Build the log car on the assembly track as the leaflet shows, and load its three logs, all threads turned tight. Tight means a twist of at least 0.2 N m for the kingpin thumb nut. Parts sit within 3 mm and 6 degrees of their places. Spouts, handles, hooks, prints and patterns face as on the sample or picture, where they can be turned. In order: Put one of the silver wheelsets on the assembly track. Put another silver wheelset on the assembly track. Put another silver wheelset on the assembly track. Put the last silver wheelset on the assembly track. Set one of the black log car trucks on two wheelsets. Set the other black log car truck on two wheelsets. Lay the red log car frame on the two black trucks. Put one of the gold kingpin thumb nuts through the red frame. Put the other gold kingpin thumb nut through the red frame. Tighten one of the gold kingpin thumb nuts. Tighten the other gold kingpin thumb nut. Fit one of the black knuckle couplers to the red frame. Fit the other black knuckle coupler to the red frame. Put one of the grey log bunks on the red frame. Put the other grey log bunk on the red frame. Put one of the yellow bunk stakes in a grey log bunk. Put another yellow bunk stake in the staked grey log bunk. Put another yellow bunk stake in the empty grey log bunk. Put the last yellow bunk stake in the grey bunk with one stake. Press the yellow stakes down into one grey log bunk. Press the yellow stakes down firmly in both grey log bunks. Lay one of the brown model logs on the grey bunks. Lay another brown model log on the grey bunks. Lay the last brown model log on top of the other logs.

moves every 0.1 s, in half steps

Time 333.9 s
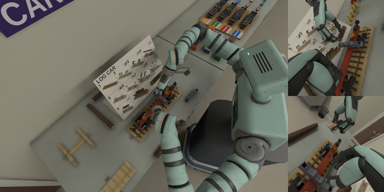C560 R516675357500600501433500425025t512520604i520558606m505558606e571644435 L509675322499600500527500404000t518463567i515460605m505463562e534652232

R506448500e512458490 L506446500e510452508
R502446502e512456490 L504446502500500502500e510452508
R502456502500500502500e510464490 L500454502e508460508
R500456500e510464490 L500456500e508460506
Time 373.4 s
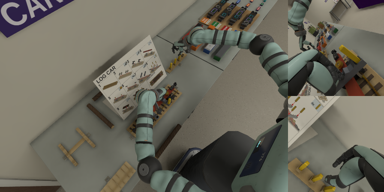C560 R545686437500600499424500565014t513521604i513558605m506537562e627628388 L516691358508598515436517425000t518463567i517471599m505463562e498655263

R500510497 Li496493503
R501526499 Li495492504
R501538499 Li495491504
R501546499t500501500
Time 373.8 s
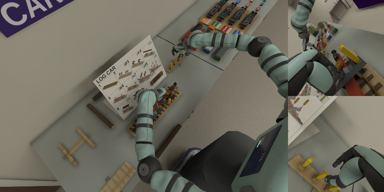C560 R545693436500600499424500565013t513521604i513558605m506537562e626631388 L516690358508598515436517425000t518463567i516470600m505463562e498655263

R500544497t500502500i500499500e486518499
R499534499t501507499i501494499m500500499 Li495491504
R500518500t500502500i500497500m499500500 Li494490504
Rt500504499i500497499
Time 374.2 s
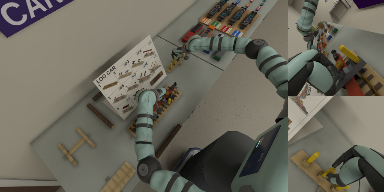C560 R545699437500600499424500565008t513525604i513554605m505537562e625634387 L516691358508598515436517425000t518463567i516470600m505463562e498655263

Rt499498500i499502500
Rt500499500i500501500 Li494490504
Rt500502501i500498501
R499498499
Rt500504500i500497500
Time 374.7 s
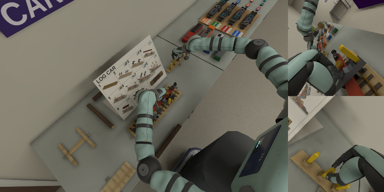C560 R545699436500600499424500565005t513527605i513553606m505537562e625634387 L516691358508598515436517425000t518463567i516469600m505463562e498655263

Rt500505500i500495500
Rt500505500i500495500
Rt500505500i500495500
Rt500502499i500498499
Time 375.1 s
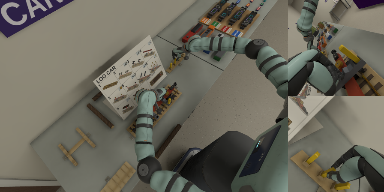C560 R545699436500600499424500565000t513530605i513550606m505537562e625634387 L516691358508598515436517425000t518463567i516469600m505463562e498655263

Rt500506497i501493497m500500499
Rt501511496i502489496m501500497 Li495491504
Rt501513495i502488495
Rm500500497
Rm500500497
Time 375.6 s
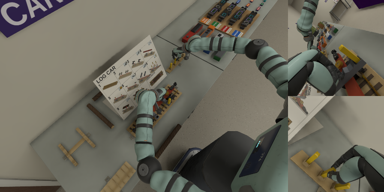C560 R545699436500600499424500565000t513531604i513548605m506537560e625634387 L516691358508598515436517425000t518463567i516469600m505463562e498655263

Ri502489496
Rm500500497
hold
hold
Ri502488496m500500498 Li495492504
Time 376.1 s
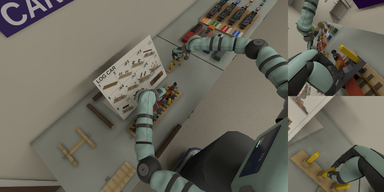C560 R545699436500600499424500565000t513531604i514549605m505537556e625634387 L516691358508598515436517425000t518463567i516469600m505463562e498655263

R500498500
hold
Rm500501498
R501498499 Li495491504
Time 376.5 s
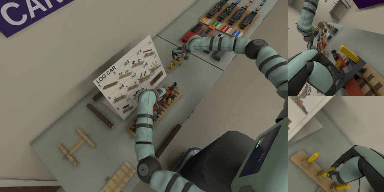C560 R545699437500600499424500565000t513531604i514549605m505537554e624634387 L516690358508598515436517425000t518463567i516469600m505463562e498655263

Li495490504
R500494500
R499476499
R500458492501496499500 Li495489504
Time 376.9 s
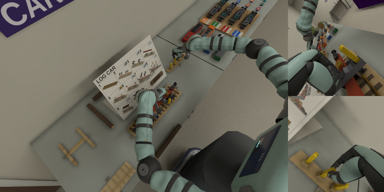C560 R545697437500600499424500565000t513531604i514549605m505538553e625633388 L516690358508598515436517425000t518463567i516469600m505463562e498655263

R503450476501484499500
R499446457500468500500
R490446439500454500500
R475452422500446500500
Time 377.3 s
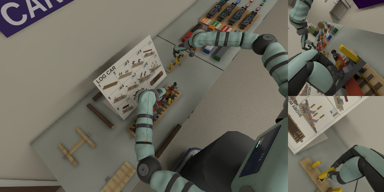C560 R544686428500600501412500547000t513532604i514549605m505538553e631628388 L516691358508598515436517425000t518463567i516468600m505463562e498655263

R459466413499444499500
R446478408499444499500t502511496 Li495491504
R442482407499442501500
R442484407499442501500
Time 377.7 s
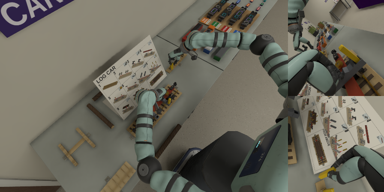C560 R534681409500600501400500506000t513531604i514549605m505538553e627629388 L516691358508598515436517425000t518463567i516468600m505463562e498655263

R443484408500444500500 Li496492504
R443484408500444500500e437508487
R443484408500444500500e430506483
R443482408500444500500e426508475 Li496492504
